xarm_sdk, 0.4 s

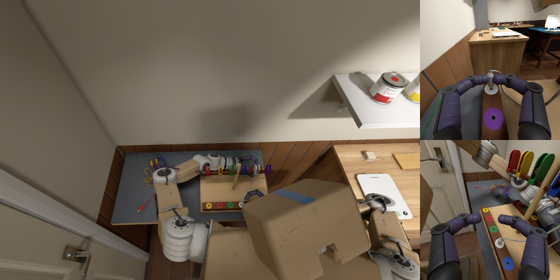R 227 90 158, 14 95 -29, 99 -15 0, 27, tips 0 -22 130, 0 21 131. L 457 12 68, 15 -97 -18, -99 -15 -1, 4, tips 0 11 129, 0 -9 130. Base. Camera -75 182 1012, 57 9 -82, 15 -99 0
right.set_servo_cartesian([227.4, 90.0, 157.8, -179.4, -73.1, 81.0])
right.set_gripper_position(179)
right.move_thumb(0.0, -21.9, 129.9)
right.move_index(0.0, 21.3, 130.9)
left.set_servo_cartesian([457.1, 12.0, 68.4, -177.5, -79.9, -83.9])
left.set_gripper_position(29)
left.move_thumb(0.0, 11.4, 129.2)
left.move_index(0.0, -9.4, 130.2)
base.move(0.0, 0.0, 0.0)

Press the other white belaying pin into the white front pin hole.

right.set_servo_cartesian([227.5, 90.2, 157.8, -179.3, -73.1, 80.9])
right.move_thumb(0.0, -22.7, 130.2)
right.move_index(0.0, 22.0, 131.0)
left.set_servo_cartesian([456.3, 13.5, 55.8, -177.9, -79.7, -83.4])
left.set_gripper_position(0)
left.move_thumb(0.0, -6.2, 116.8)
left.move_index(0.0, 18.6, 107.1)
base.move(0.2, -0.1, 0.0)
